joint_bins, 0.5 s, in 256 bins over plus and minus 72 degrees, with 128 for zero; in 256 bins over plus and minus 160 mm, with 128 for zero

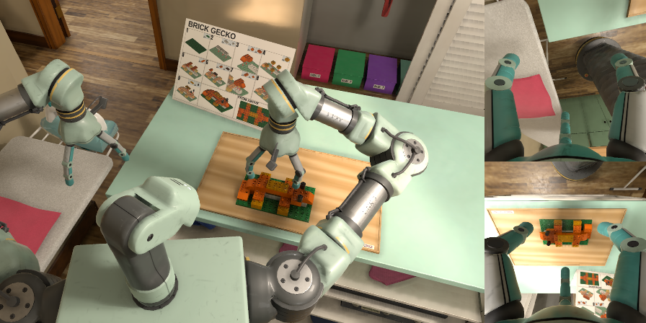R joints 95 51 -64 124 -130 148 157, 377 -243 246, 0 0 -100, 76 65 -1, 109, tips 0 -62 147, 54 32 147, -54 31 147. L joints 108 45 -89 109 -116 122 -67, 451 218 235, 0 0 -100, 0 -100 0, 142, tips 0 82 147, 71 -41 147, -71 -41 147. Torso joints 370. Base. Camera -209 -106 970, 65 -6 -76, -7 -100 2

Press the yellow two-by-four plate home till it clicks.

done
